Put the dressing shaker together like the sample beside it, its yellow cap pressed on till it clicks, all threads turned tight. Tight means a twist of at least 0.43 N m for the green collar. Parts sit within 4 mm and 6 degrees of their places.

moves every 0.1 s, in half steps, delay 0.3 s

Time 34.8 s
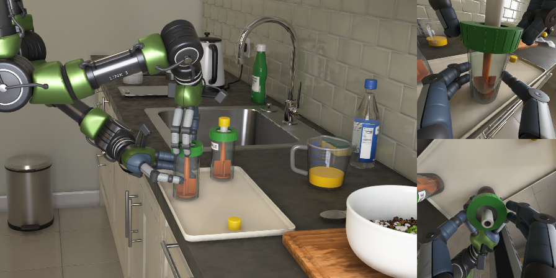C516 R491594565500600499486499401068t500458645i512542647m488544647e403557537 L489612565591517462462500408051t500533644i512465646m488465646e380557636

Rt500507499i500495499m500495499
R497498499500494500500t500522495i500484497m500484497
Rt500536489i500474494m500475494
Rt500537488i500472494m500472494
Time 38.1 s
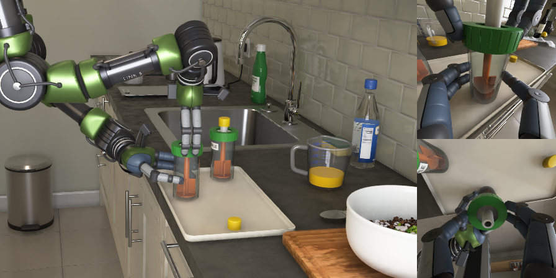C516 R491594565500600499509499400060t500462645i512539646m488539646e409557537 L489612565591517462462500408051t500533645i512466646m488466646e380557636

R498498501500634496500t500522495i500482497m500482497
R498498501500604496500t500508499i500494500m500494500
R499498503500564496500t500499500i500501500m500501500
R498498501501508497500t500498500i500502500m500502500
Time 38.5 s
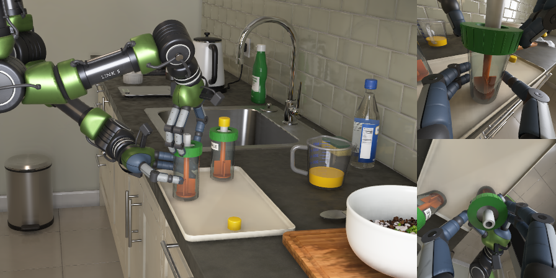C516 R491594565498600499440498420059t500463645i512539646m488539646e398558537 L489612565591517462461500408051t500533645i512466646m488466646e380557636

R498498501500460500500t500497500i500503500m500503500
R498498501500416500500i500503500m500503500
R498498501500388500500t500498500i500502500
R498498501502370499500m500501500
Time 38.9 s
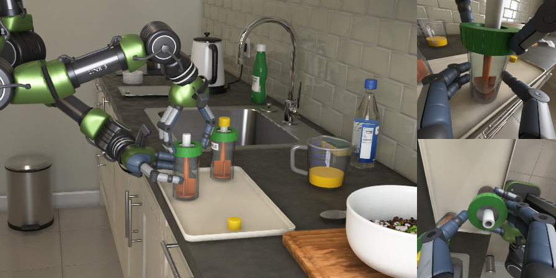C516 R491594565500600500412500452064t500460645i512541647m488541646e394558536 L489612565591517462462500408051t500533645i512466646m488466646e380557636

R499498503502362499500
R501498502502360499500
R501496502502366499500t500501501i500496500m500496500
R499496503503396501500i500495500m500495500
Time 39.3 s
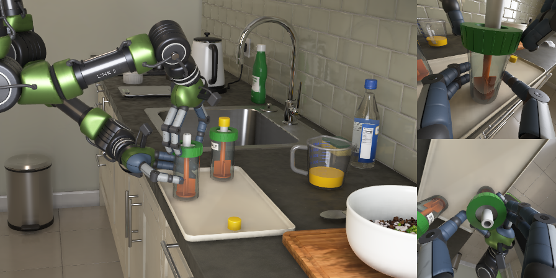C516 R490594564499600499448499415068t500458645i512543647m488543646e399558537 L489612565591517462462500408051t500533645i512466646m488466646e380557636

R498496501503432501500i500495500m500495500
R498498501501464502500i500495500m500495500
R498498501t500509499i500494500m500494500
R498498501500494500500t500523495i500484497m500484497
